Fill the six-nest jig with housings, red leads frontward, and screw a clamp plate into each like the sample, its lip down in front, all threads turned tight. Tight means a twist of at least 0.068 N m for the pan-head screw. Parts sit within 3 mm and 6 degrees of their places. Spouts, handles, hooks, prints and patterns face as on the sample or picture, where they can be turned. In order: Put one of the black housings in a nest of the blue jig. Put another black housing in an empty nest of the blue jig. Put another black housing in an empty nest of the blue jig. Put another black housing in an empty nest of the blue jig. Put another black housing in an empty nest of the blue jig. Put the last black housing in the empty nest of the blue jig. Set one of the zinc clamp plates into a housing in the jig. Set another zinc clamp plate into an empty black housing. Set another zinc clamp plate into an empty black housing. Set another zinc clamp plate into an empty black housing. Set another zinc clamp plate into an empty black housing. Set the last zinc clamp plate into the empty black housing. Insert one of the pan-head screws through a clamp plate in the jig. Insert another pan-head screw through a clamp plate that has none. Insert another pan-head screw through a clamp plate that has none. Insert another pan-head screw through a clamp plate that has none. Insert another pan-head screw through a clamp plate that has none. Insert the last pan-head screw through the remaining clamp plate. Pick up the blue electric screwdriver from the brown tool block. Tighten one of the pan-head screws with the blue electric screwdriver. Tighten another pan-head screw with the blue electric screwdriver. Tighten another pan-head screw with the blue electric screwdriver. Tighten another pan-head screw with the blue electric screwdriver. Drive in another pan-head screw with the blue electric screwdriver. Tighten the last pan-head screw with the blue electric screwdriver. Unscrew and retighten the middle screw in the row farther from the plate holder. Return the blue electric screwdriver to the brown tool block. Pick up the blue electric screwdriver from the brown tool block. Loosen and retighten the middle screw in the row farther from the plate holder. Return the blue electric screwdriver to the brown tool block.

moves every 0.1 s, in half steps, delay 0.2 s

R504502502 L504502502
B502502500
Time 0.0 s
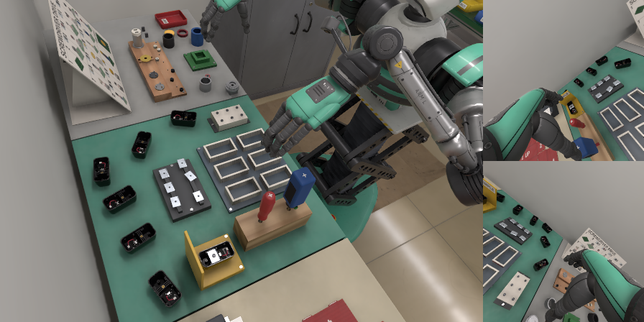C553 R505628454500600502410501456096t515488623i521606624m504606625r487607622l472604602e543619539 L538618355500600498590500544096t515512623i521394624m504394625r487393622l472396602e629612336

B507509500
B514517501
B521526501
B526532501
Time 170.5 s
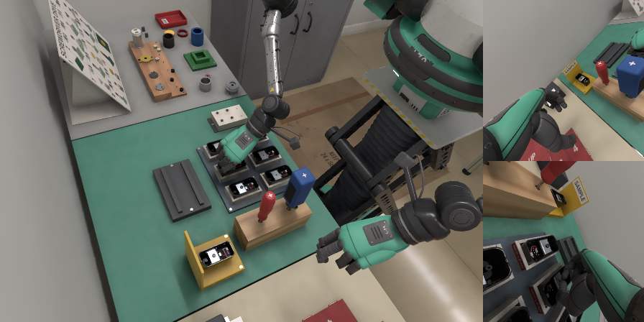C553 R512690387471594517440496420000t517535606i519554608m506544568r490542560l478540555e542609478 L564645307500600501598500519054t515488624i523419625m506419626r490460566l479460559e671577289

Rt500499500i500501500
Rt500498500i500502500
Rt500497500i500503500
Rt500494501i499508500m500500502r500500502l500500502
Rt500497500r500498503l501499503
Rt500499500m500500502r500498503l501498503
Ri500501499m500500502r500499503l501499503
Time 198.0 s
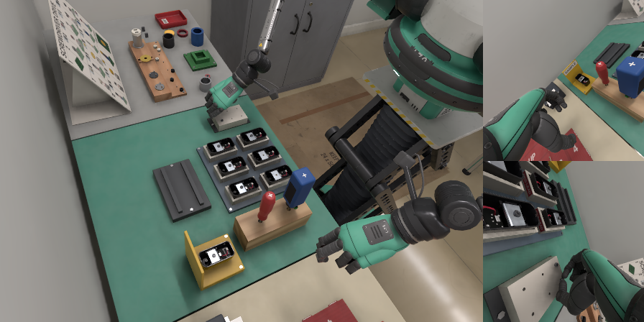C553 R501693441467591524440499420000t517536607i519555609m506544574r491540566l479539560e558595513 L564645308500600501598500519054t515488624i523419625m506419626r490460566l479460559e671576289

Rt501504499i501496498l500500497
Rm500500497r500500497
Rt500504499i500495498m500500497r500500497l501500498
Rm500500497l501501498
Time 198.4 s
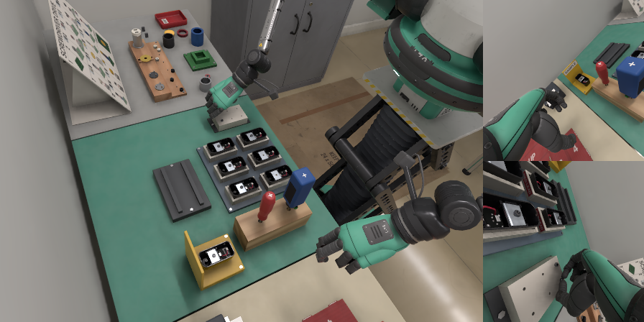C553 R501693441467591524440499420000t518536606i519555608m506544571r490540564l479539558e558595513 L564645308500600501598500519054t515488624i523419625m506419626r490460566l479460559e671576289

R502500501t500504498m500500497r500500497l501501498
R501496503
R503490504m500500497r500500497l500500498
R504486502
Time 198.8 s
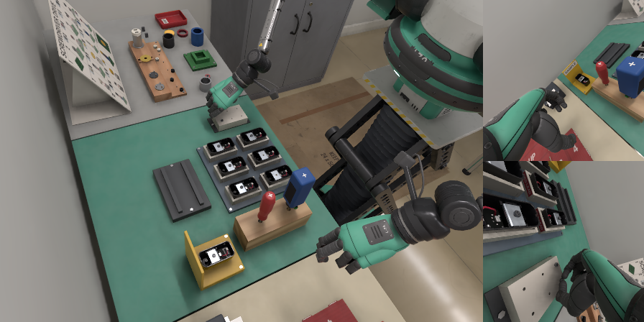C553 R501692441467591524440499420000t517535606i519554608m507544568r490540561l479540555e558595513 L564645308500600501598500519054t515488624i523419625m506419626r490460566l479460559e671576289

R505480498m500500497r500501498l500500498
R509474495
R519476485e486498489
R530486470498500499500m500501499r499501499l500501499e480506481
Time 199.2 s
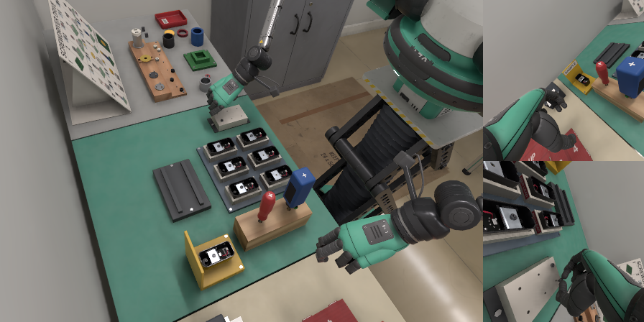C553 R501689441467591524440499420000t517535606i519554608m507544565r491540558l479540553e558593514 L564645308500600501598500519054t515488624i523419625m506419626r490460566l479460559e671576289

R542492454496500498500e476518473
R557494439496500498500
R564494429496500498500r500502499l500501499
R568494424496500498500
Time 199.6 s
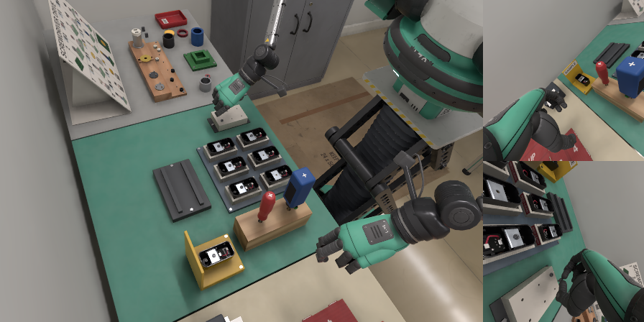C553 R506685435468592522440498420000t517535606i519554608m507545563r490541557l479541552e557592513 L564645308500600501598500519054t515488624i523419625m506419626r490460566l479460559e671576289

R568492424496500498500
R570492425495500497500
R567492426e466536437
R563494431496500498500
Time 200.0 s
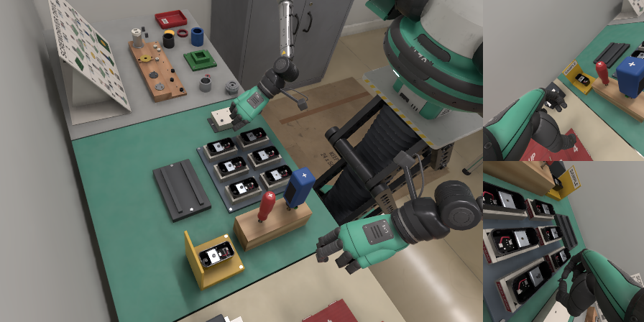C553 R520683419469593520439497420000t517535606i519554608m507545563r490543556l478542551e553599506 L564645308500600501598500519054t515488624i523419625m506419626r490460566l479460559e671577289

R553496441496500498500
R544502455
R529510472498498499500
R515518487
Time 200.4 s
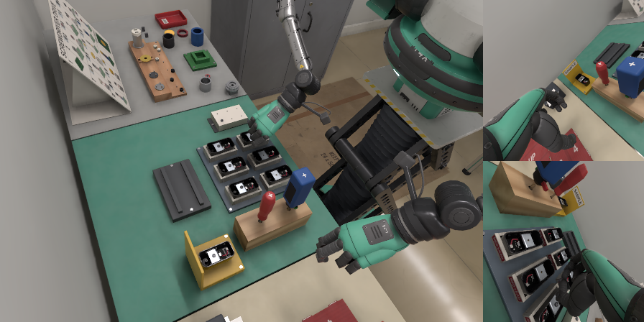C553 R533682404470594517439495421000t517535606i519554608m507545563r490543556l478542551e548607495 L564645308500600501598500519054t515488624i523419625m506419626r490460566l479460559e671576289

R505516498
R502510501
hold
hold
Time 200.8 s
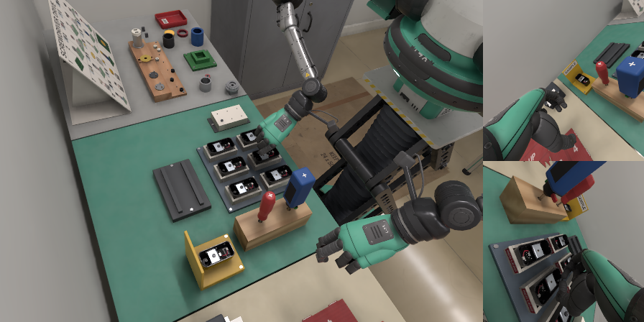C553 R537684400471594516440495420000t517535606i519554608m507545563r490543556l478542551e548610491 L564645308500600501598500519054t515488624i523419625m506419626r490460566l479460559e671576289

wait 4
Ri501497498m500500501l500500501
Rr500500501
hold
hold
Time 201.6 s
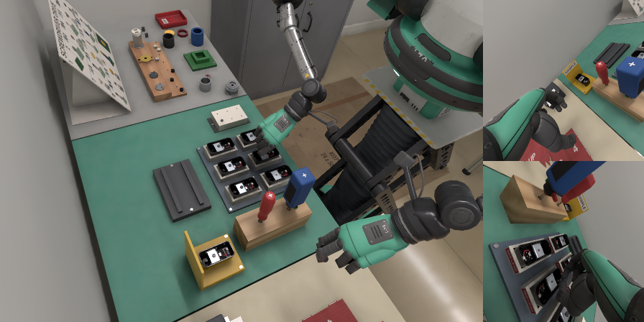C553 R537684399471594516440495420000t517535606i519554608m507545563r490543556l478542551e548610491 L564645308500600501598500519054t515488624i523419625m506419626r490460566l479460559e671576289

R504506502t500503498m500500501l501499500
R503510504
R503512504
R501514503l500500501
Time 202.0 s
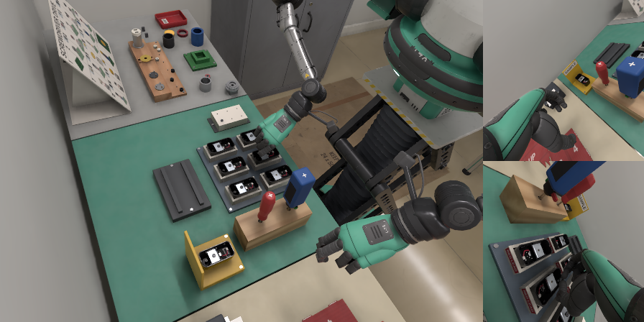C553 R537684399471594516440495420000t517536606i519554608m507545564r490543557l478542552e548611491 L564645308500600501598500519054t515488624i523419625m506419626r490460566l479460559e671576289

R502514501
R502512501
R504512502
R504510502
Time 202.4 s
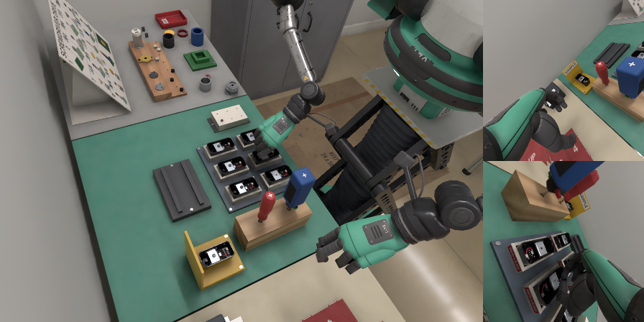C553 R537687400471594516440495420000t517535606i519554608m507545564r490543557l478541552e548611491 L564645308500600501598500519054t515488624i523419625m506419626r490460566l479460559e671576289

R504508502
R502506501
R502506501
R502506501
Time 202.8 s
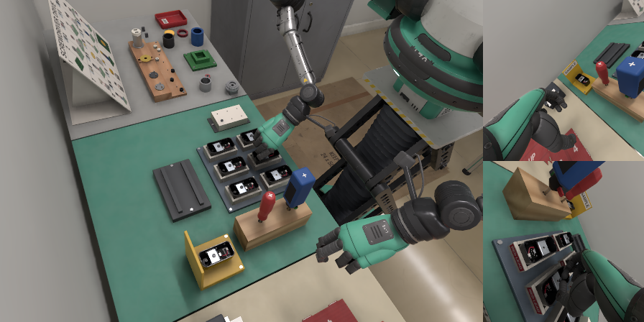C553 R537689400471594516440495420000t517535606i519554608m507545564r490543557l478541552e549612491 L564645308500600501598500519054t515488624i523419625m506419626r490460566l479460559e671576289

R504506502
hold
hold
hold
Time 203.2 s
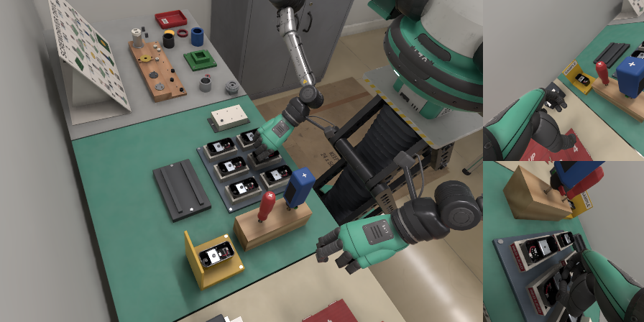C553 R537690400471594516440495420000t517535606i519554608m507545564r490543557l478541552e549613490 L564645308500600501598500519054t515488624i523419625m506419626r490460566l479460559e671576289

R504502502t500502499i500498499
Rt501500500i500499500
Rt500499500i500501500
Rt500498500i500502500
Rt500497500i500503500
Rt500495501i499506500m500500502r500499501l500499501
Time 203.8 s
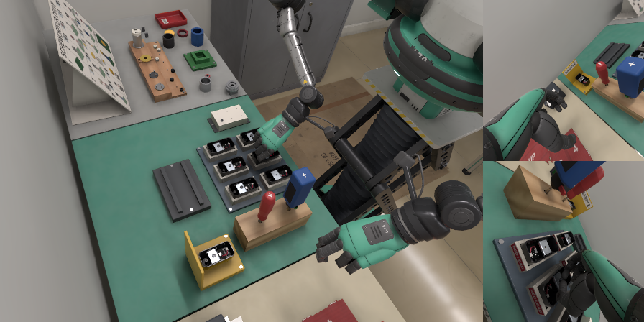C553 R537690400471594516440495420000t517535606i519554608m507545564r490543557l478541552e549613490 L564645308500600501598500519054t515488624i523419625m506419626r490460566l479460559e671576289

Rt500497500i499506500m500499505r500498504l501498503
Rt500499500m500499507r500500504l500499502
Rt500501500m500499506r500499504l500500502
Rm500500505r500500503l500500502
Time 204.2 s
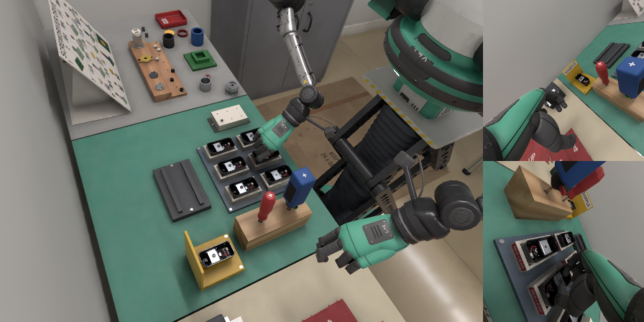C553 R537690400471594516440495420007t517531606i518561608m507544568r490541559l478540554e549613490 L564645308500600501598500519054t515488624i523419625m506419626r490460566l479460559e671576289

R502496501
R502484501r500500502
R496476509r500500502l500500502e488482501
R484476523502500501500e490472511
